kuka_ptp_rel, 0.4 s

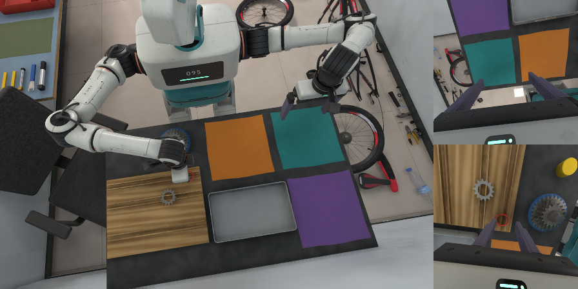R joints 108 27 -98 101 -73 87 -18, 428 -86 65, -1 0 -100, -100 0 1, 55. L joints 139 70 -102 112 -60 115 -132, 329 339 217, 0 0 -100, 0 -100 0, 128. Torso joints 302. Base. Camera 635 23 939, -32 2 -95, 15 99 -3

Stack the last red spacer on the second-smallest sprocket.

R: PTP_REL {A1 -2.32, A2 -0.94, A3 -1.14, A4 -1.64, A5 -2.19, A6 -1.75, A7 -1.31}
L: PTP_REL {A1 -0.02, A2 0.03, A3 -0.02, A4 -0.02, A5 -0.04, A6 -0.01, A7 -0.06}
